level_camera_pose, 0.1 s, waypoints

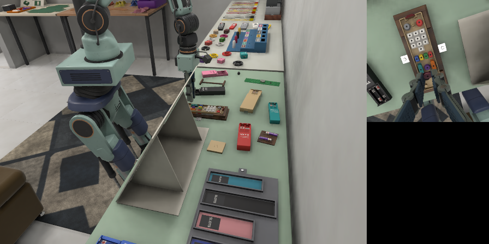R -1 509 943, 1 100 0, -32 0 -95, 17. Base. Camera 588, -3 56 83, 100 6 0
R500627486501600500468500405017 B500500500

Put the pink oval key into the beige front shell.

R494629484500600500471500404012 B501500500
